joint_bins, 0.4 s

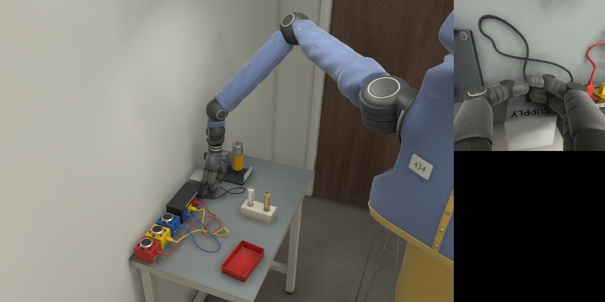R joints 69 112 -113 99 -41 6 52, 225 -877 30, 11 7 -99, 90 42 13, 0, tips 0 -13 159, 15 4 160, -15 12 160. Torso joints 825. Base. Camera 1133 431 1243, -50 -67 -54, -79 61 -2

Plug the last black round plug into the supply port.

127 130 128 132 129 126 129 90 128 98 140 128 160 139 128 159 139 128 128 128 128
